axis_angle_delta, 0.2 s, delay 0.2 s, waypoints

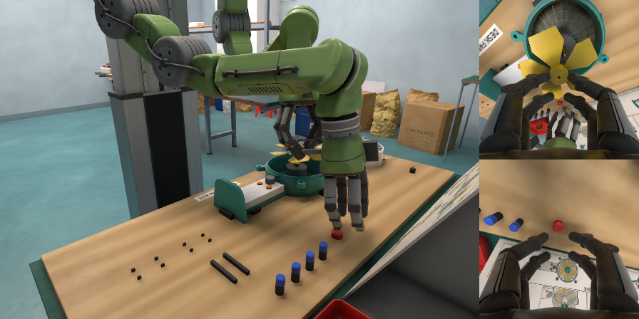R 638 -29 60, 19 7 -98, -35 94 0, 30, tips 18 -23 147, 18 23 147, -18 23 146, -18 -23 147. L 459 59 128, 18 -12 -98, 54 84 0, 25, tips 19 20 147, 18 -21 146, -18 -15 145, -18 16 145. Base. Camera 853 -475 351, -70 61 -37, 67 75 -2

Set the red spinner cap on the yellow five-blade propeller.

right position: 0.0 -0.1 -1.8; rotation: 0.08 -0.35 -0.93 0.6; gripper: 3.0; thumb: 0.0 0.0 0.0; index: 0.0 0.0 0.0; middle: 0.0 0.1 0.0; ring: 0.0 0.0 0.0
left position: -1.2 1.5 -0.3; rotation: 0.32 -0.93 -0.16 0.1; gripper: 1.0; thumb: 0.0 -0.2 -0.1; index: 0.0 0.3 0.0; middle: 0.0 -0.2 0.1; ring: 0.0 0.2 0.1
base: 0.0 0.0 0.0
